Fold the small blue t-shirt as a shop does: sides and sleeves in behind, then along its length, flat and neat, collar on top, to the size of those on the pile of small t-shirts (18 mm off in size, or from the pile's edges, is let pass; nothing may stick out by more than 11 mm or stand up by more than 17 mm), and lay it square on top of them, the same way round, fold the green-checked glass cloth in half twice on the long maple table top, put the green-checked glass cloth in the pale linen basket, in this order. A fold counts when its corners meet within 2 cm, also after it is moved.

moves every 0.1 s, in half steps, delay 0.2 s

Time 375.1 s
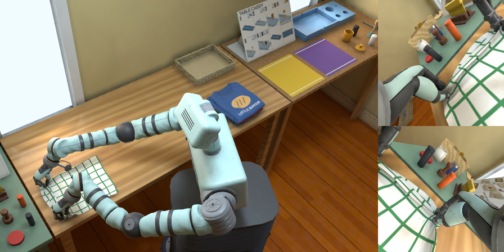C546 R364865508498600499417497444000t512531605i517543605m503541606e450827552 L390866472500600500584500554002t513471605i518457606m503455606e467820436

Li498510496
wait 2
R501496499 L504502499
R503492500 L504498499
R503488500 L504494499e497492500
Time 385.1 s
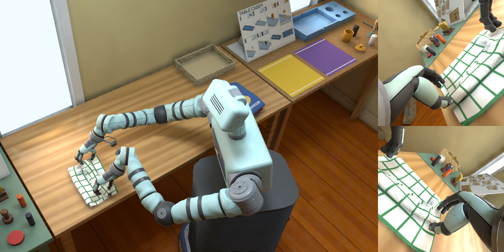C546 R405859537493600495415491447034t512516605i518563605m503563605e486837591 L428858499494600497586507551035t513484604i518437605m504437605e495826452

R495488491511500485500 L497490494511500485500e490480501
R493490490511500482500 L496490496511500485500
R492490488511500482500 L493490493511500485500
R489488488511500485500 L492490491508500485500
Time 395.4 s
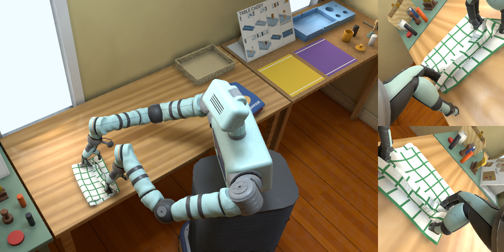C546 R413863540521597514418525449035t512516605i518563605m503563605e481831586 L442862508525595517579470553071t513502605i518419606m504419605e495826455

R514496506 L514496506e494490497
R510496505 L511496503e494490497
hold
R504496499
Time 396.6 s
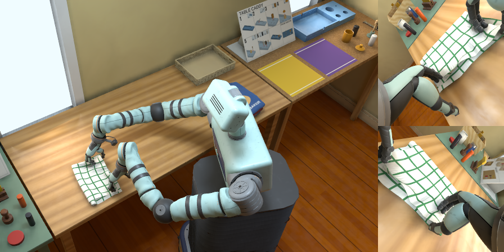C546 R416863542522597514418526449035t512516605i518563605m503563605e483833590 L445861510525595517579470553071t513502605i518419606m504419605e494823453

R513494505 L517496509
R513494505 L515496508e496490498
R514496506 L515496508e494486497
R512496508 L515496508e496488498
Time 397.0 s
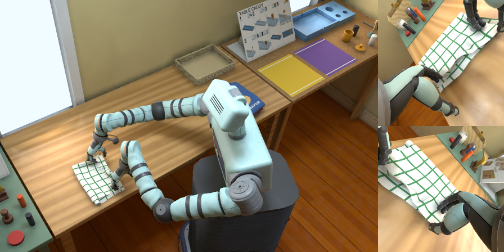C546 R418862543522597514418526449035t512516605i518563605m503563605e484833592 L448862513525595517579470553071t513502605i518419606m504419605e494824454

R512496508 L515496508
R514494506 L514494506
R514492506 L514492506
R511488506 L514488506e494486500
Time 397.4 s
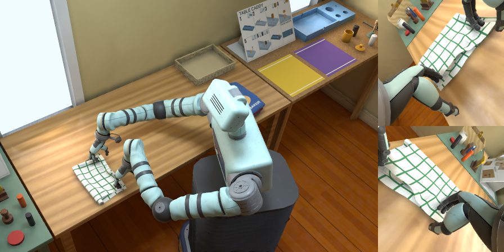C546 R420862545522597514418525449035t512516605i518563605m503563605e486833595 L451862515525595517579470553071t513502605i518419606m504419605e493821454

R508484503 L511484503e492476497
R506482500 L507482502e492476497
R501482499499500501500 L500480497499502501500
R496482496498498504500 L492480491497502506500
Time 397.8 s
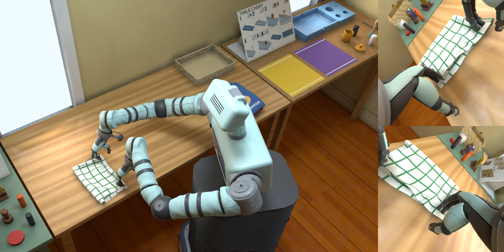C546 R422860547522597514418525449035t512516605i518563605m503563605e486833597 L453860516525595517579470553071t513502605i518419606m504419605e492819453

R495482494497498506500 L489480488495502507500
R495482494497498506500 L492482488494502508500
R495480494497498506500e498504491 L491482490494502508500
R495480494497498506500 L491482490495502507500
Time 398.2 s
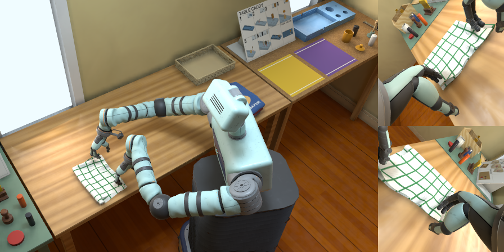C546 R421857546519597512418523448035t512516605i518563605m503563605e486832597 L451856515522596515580473553071t513502605i518419606m504419605e491815453

R495482494497498506500 L491482490497502508500
R493482495495498507500 L491482490495502510500
R495482494 L491482490494500508500
R496482496497500506500 L491482490495500507500
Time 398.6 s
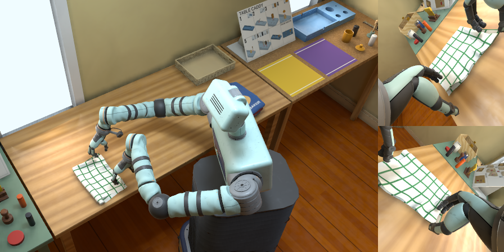C546 R419854545515598510418518446035t512516605i518563605m503563605e485832596 L448853513517598511583480553071t513502605i518419606m504419605e490813452

L496488493
R501494499
hold
hold
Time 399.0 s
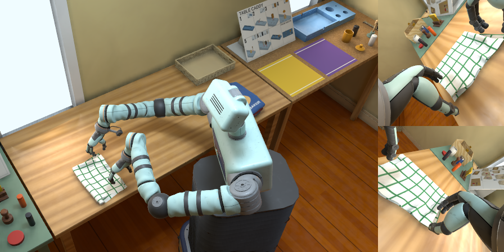C546 R418851544511599508418514445035t512516605i518563605m503563605e485832596 L446850511512599508584486553071t513502605i518419606m504419605e490811451

L507506499t500498500i500502500m500503500
L511514500501500499500t500492500i500508500m500509500
L513516502t500489500i500511500m500512500
L511514503502500496500t500490500i500509500m500505500
L511514503t500497500i500504500m500505500
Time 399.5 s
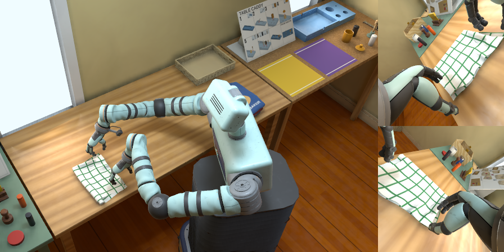C546 R418851544511599508418514445035t512516605i518563605m503563605e485832596 L447852511512599508584485553065t513500605i518422606m504422605e490812451

L514514503501500499500t500497500i500502500m500502500
L515514505i500502500
L513514505t499500500i500501500
L513512505t500499500i500502500m500502500
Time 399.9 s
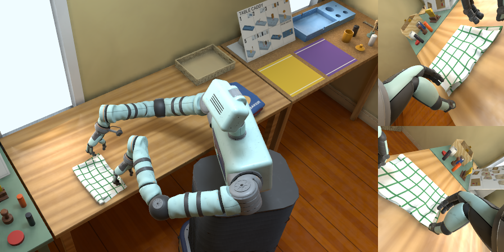C546 R418851544511599508418514445035t512516605i518563605m503563605e485832596 L449856512515599509583483553049t513492605i518431606m504430605e491815451

L511512503t500499500i499500500m500501500
L508510503
L508508503i500499500m500499500
L507506502
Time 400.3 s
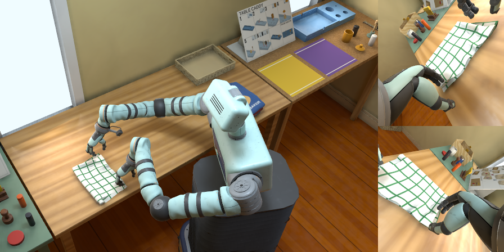C546 R418851544511599508418514445035t512516605i518563605m503563605e485832596 L451860514515599509583483552046t513490605i518432606m504432605e492817452

L506506500
L506506500
L506506500
L504504499
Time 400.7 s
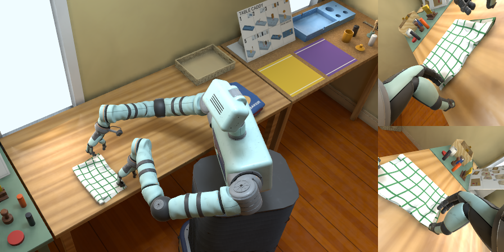C546 R418851544511599508418514445035t512516605i518563605m503563605e485832596 L452862515515599509583483552046t513490605i518431606m504431605e492818452

L503502497
hold
hold
hold
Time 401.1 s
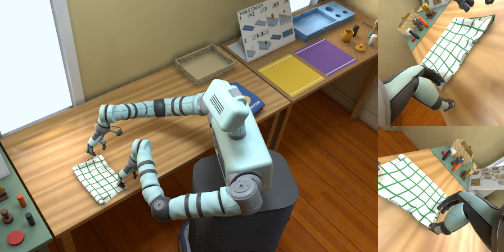C546 R418851544511599508418514445035t512516605i518563605m503563605e485832596 L452864515514599509583483553046t513490605i518431606m504431605e492819452

L503496500
L503492500
L503488497
L503482497
L500476497
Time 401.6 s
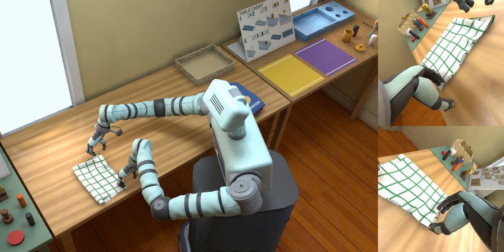C546 R418851544511599508418514445035t512516605i518563605m503563605e485832596 L453863515515599509583483552046t513490605i518431606m504431605e492819453

L497472494
L496474493
L499484496
hold
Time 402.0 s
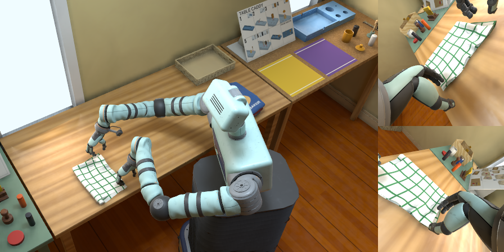C546 R418851544511599508418514445035t512516605i518563605m503563605e485832596 L452859514514599509583483553046t513490605i518431606m504431605e491816452

hold
R503498500499498501500t500498500i500502500m500502500 L501496499498502504500
R503502500497498506500t500494500i500506500m500506500 L499498499495502507500
R506508500494498508500 L499500499494500508500
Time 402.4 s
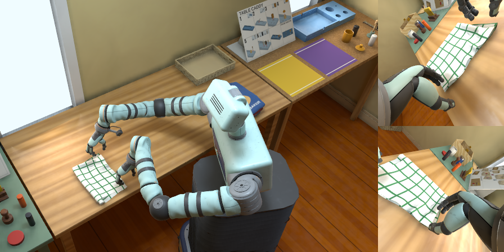C546 R418851544511599508418514445035t512516605i518563605m503563605e485832596 L451858514514599509584483552046t513490605i518431606m504431605e491815452

R507510502493500510500 L499500499492500512500
R506510503491500511500 L499498499492500515500
R506510503492498512500 L499498496492500515500
R507510502492498512500 L499500496491502514500
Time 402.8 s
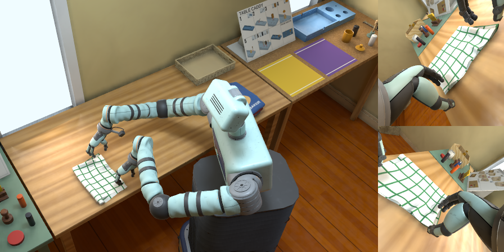C546 R418854545505600503417506444046t512510605i518568605m503569605e488835598 L450859514506600504585493552046t513490605i518431606m504431605e491815453

R506512500493498510500 L497502497491502514500
R504512502493498510500 L497502497491500514500
R506512503492498512500 L497500497491500514500
R506510503492498512500 L499500499491500514500
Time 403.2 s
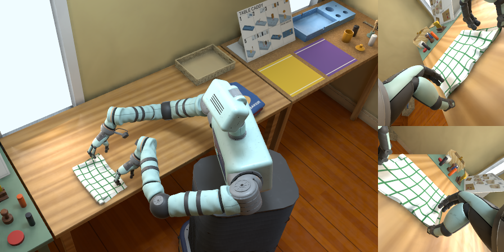C546 R418857545496600497418495442046t512510605i518568605m503569605e494840600 L449859513495600497585505552046t513490605i518431606m504431605e491816454

R506510503493498510500 L500500497492500515500
R506508503494500508500 L500500497494500511500
R506504500495500507500 L500500497495500507500
L500498497497500506500
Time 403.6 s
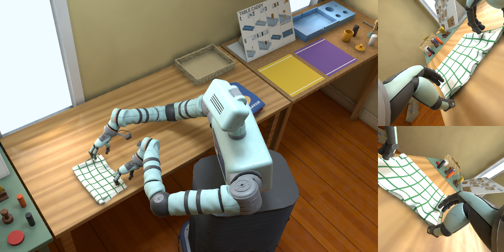C546 R419860546488599491420485442046t512510605i518568605m503569605e499844601 L447860513485598491584518551046t513490605i518431606m504431605e491816455

hold
R501498499
hold
hold
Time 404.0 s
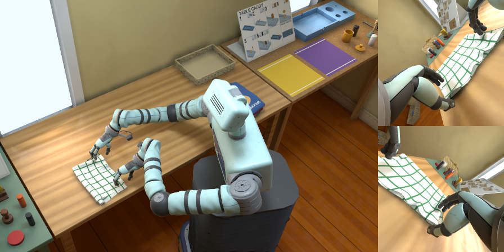C546 R419861546486598490420483442046t512510605i518568605m503569605e501846602 L447860512482598489584521551046t513490605i518431606m504431605e492816456

R503498497 L503500497501500499500
R502500496 L499502496
R499502496 L496504496502500496500
R497504494501500499500 L496506496
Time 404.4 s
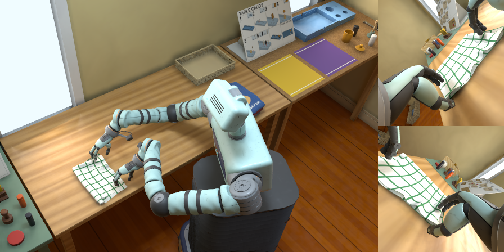C546 R419861546486599490420483442046t512510605i518568605m503569605e501846602 L447861512482598490584520551046t513490605i518431606m504431605e492816456

R497506494 L497506494503500497500
R499506496501500499500 L497506494504500496500
R500506494501500499500 L497506494
R500506494501500499500 L499506496502500496500
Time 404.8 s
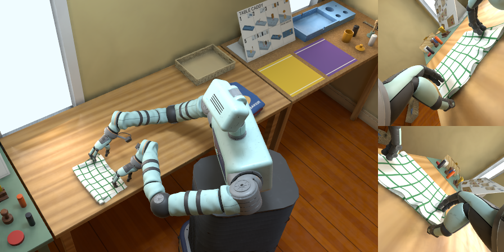C546 R418863545487599490420484442046t512510605i518568605m503569605e501846600 L445863512485599491584517551046t513490605i518431606m504431605e492817455

R500506497503500497500 L499506496502500496500
R500506497503500497500 L499508496503500497500
R500506497 L500506497
R500504497501500499500 L500504497501500499500
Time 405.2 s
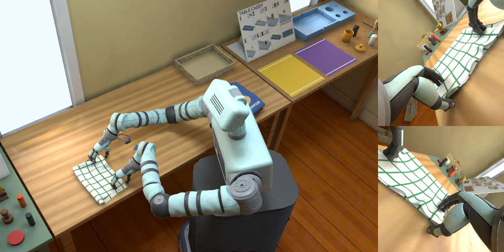C546 R418865545489599492420486442046t512510605i518568605m503569605e500846599 L444865511488599493585514551046t513490605i518431606m504431605e492817455

hold
Rt501500500
hold
hold
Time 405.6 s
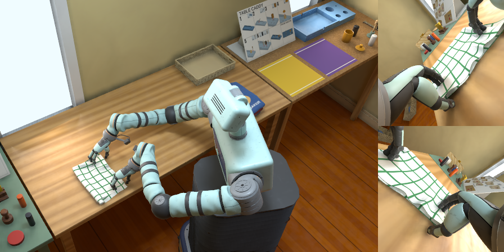C546 R418866544490599493420488442046t512510605i518568605m503569605e499846599 L444866511489599494585512551046t513490605i518431606m504431605e492818454

R501502499501500499500 L501502499501500499500
R501502499502500496500 L501502499503500494500t499500500
Rt502501500
hold
R501500499501500501500 Lt500500499
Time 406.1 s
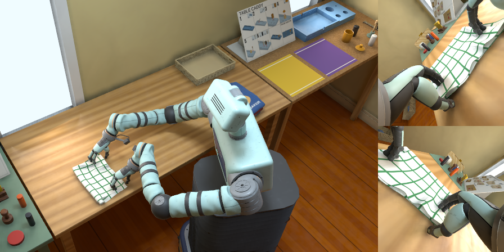C546 R418866544492599494420490441046t512510604i518568605m503569605e498845598 L444866511492600495585509551046t513490605i518431606m504431605e492818454

hold
L503500497
hold
Rt501503500i500497500m500498500 Lt500496501i500503500m500503500
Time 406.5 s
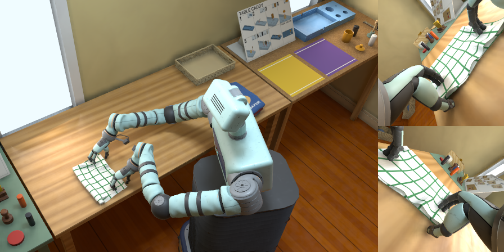C546 R417866544492600495420490441047t513510604i518568605m503569605e498845598 L444866511492600495585509551046t513490604i518431606m504431605e492818454

R500500497499500501500t500505500i500495500m500495500 L500500497499500501500t500494501i500505500m500505500
R499500496i500495500 L499500496498500504500
R497500494497500503500t500505500i500495500m500495500 L497500494498500504500i500505500m500505500
R497500494t500505500i500495500m500495500 L496502496497500503500t500495500i500506500m500505500
R496500496498500504500i500495500m500496500 L496502496496500504500i500506500m500505500
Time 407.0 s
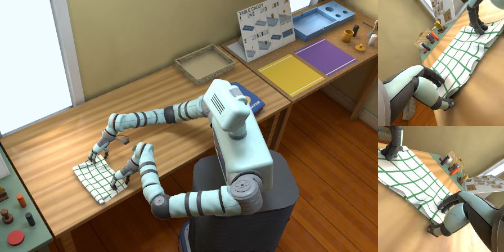C546 R417866544492599494420490441040t513512604i518564605m503565605e498845598 L444866511491599495585510551040t513488605i518436606m504435605e492818454

R496500496498500504500t500505500i500495500m500496500 L496502496497500506500t500495500i500506500m500505500
R496500496497500503500t500505500i500495500m500496500 L496502493i500506500m500505500
R496502496497500503500i500495500m500496500 L496502493498500504500t500494500i500506500m500505500
R496502496497500506500t500505500i500495500m500496500 L496502496497500506500t500494500i500506500m500505500
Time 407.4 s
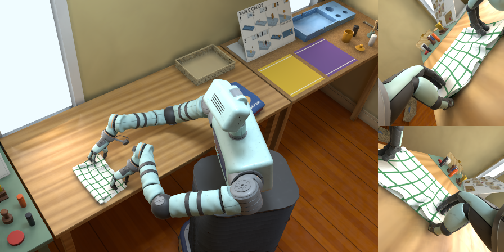C546 R416866543489599492420487442031t513515605i518558605m503559605e498846598 L443866510489599493585513551032t513487605i518443606m504441605e492818454

R497502494497500506500t500505500i500495500m500496500 L496504496496500504500t500493500i500506500m500505500
R496502496497500506500t500506500i500495500m500496500 L496504496496500504500t500493500i500506500m500505500
R496502496497500506500t500506500i500495500m500495500 L496504493495500507500t500492500i500507500m500505500
R495502494495500507500t500506500i500494500m500495500 L496504493494500508500t500491500i500507500m500505500
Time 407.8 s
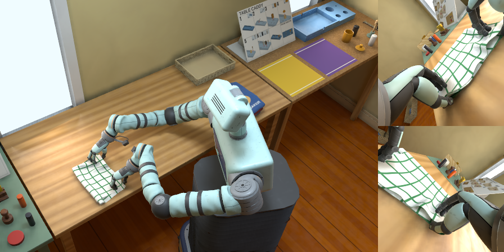C546 R415866542486599490420483442023t512518605i518552605m503555605e499847597 L442865509486599492585516551023t512484605i518450606m504447605e492818454

R496502496494500508500t500506500i500494500m500495500 L495504494494500508500t500491499i500507499m500505500
R497502497494502508500t500506500i500494500m500495500 L496504496495500510500t500491499i500507498m500505500
R497502497494502508500t500507500i500493499m500495500 L499504496494500511500t500492499m500505500
Rt500507499i500493498m500495500 L499502496m500506500
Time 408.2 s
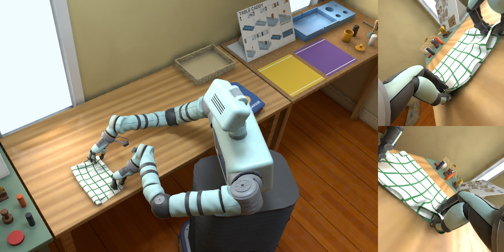C546 R414865542481597487421477443012t513523605i518546606m503549605e500848597 L440865509481598489584522550008t512476605i518458606m504453606e492818454

Rt500508499i500494498m500495500 Lt500493499m500506499
Rm500494500 Lt500497499m500503499
Rt500504499i500499499m500494499 Lt501490498i499506498m500504498
Rt500507498i499498499m501497498 Lt501485496i498509496m500506497
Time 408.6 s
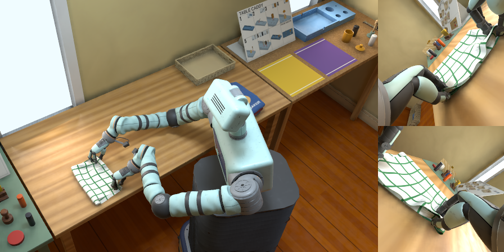C546 R413865541479597485422474444005t512526605i518542605m503545606e501849597 L440865508477597487583526549003t512474605i518460605m504457607e492818455

Rt501513496i499494497m501496497 Lt502481494i498511495m500507496
Rt502519494i498490496m501494496
Rt502520494i499488496
hold
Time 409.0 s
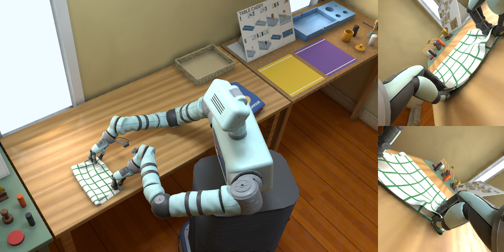C546 R413865541479596485422474444004t513527605i518542605m503543606e501849597 L440865508477596487583526549001t512472605i517461604m503457606e492818455

hold
Rt501521493m501493497
hold
hold
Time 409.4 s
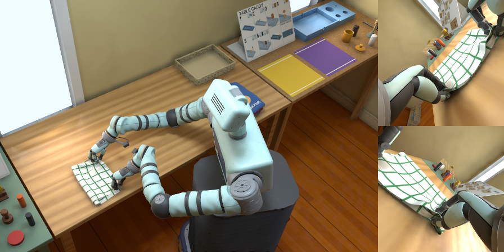C546 R413865541479596485422474444002t514526606i522539605m504543606e501849597 L440865508477596487583526549000t513472605i517461604m503458606e492818455

hold
R501500499 L503500497
R501498499e502504493 L503498497
R501494499 L500492497
R504488499 L501486499
R504484499 L503484497
R501482499 L503482497
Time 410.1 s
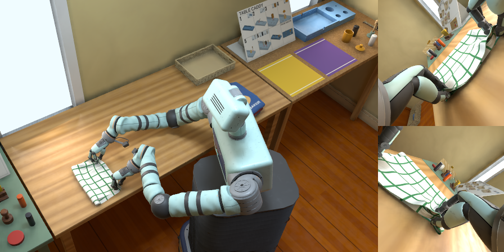C546 R413865541479597485422474444002t514526606i522539604m504543606e501849596 L440865508477596487583526549000t513472605i517461604m503459605e492818455

R500480497 L501482499
R500480497m500493497 L501482499
R500482497 L501482499
R500482497 L500482497
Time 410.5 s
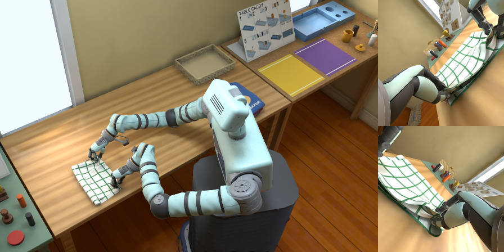C546 R413862541479597485422474444002t514526606i522539604m504542606e500848596 L439862508477597487583526549000t513472605i517461604m503459605e492817454

R500482497 L500482494
R500482497 L500484494
R499484496 L499484496
R499486496 L499484496
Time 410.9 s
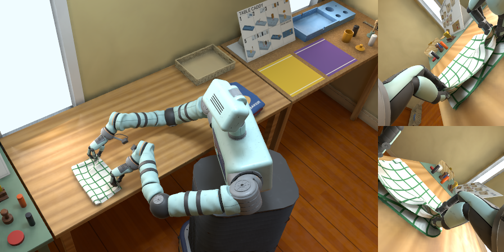C546 R413859541479597485422474444002t514526606i522539604m504542606e499847596 L439858508477597487583526549000t513472605i517461604m503459605e491815454

R500488497 L500488497
R501490499 L500492497
hold
L503496497
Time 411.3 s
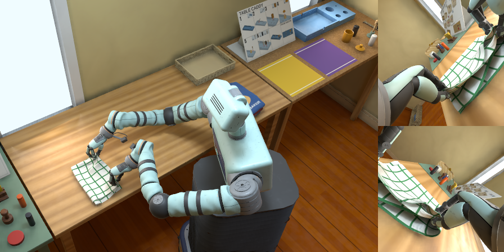C546 R412856540479597485422474444002t514526606i522539604m504542606e497846596 L438856507477596487583526549000t513472605i517461604m503459605e491814453

R503496497
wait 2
R501498499 L503500500
R503500500 L504504502
R503504500 L504506502
